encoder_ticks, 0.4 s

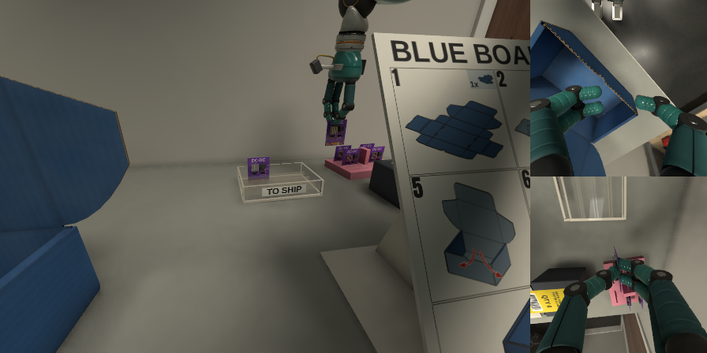R joints 88 113 -89 94 103 -75 37, 359 -604 1010, 9 -8 -99, 78 -61 12, 0, tips 0 -6 145, 12 6 146, -12 7 146. L joints 97 60 -75 113 99 -87 -15, 411 138 996, 0 0 -100, -2 100 0, 40, tips 0 29 130, 12 -28 130, -12 -28 130. Torso joints 478. Base. Head -51 22. Camera 166 -73 1069, 58 -73 -37, -78 -62 0
3047,3335,1038,3119,3221,1195,2470,0,0,-6,145,12,6,146,-12,7,146,3151,2733,1191,3336,3170,1064,1873,40,0,29,130,12,-28,130,-12,-28,130,478,0,0,2048,1462,2297

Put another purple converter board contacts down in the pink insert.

3064,3416,955,3050,3264,1218,2274,0,0,9,137,12,-6,140,-12,-3,141,3147,2730,1188,3332,3169,1065,1871,40,0,29,130,12,-29,130,-12,-28,130,479,0,0,2048,1462,2297
